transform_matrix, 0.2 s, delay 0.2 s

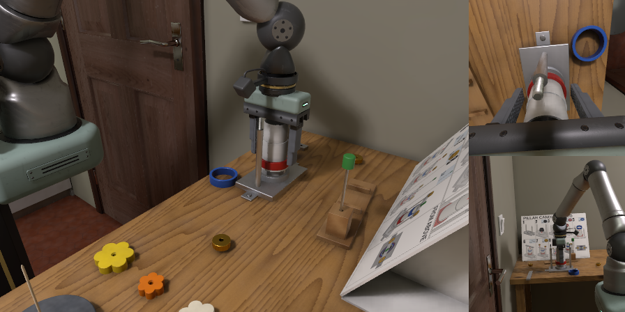R 255 -468 63, 0 0 -100, 1 100 0, 70. Camera -245 -762 349, 70 55 -46, 61 -79 0
matrix: -1.000 0.009 0.001 0.255 0.009 1.000 -0.003 -0.468 -0.001 -0.003 -1.000 0.063; gripper: 0.070

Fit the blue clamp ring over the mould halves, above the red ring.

matrix: -0.998 0.060 0.001 0.249 0.060 0.998 -0.005 -0.463 -0.001 -0.005 -1.000 0.140
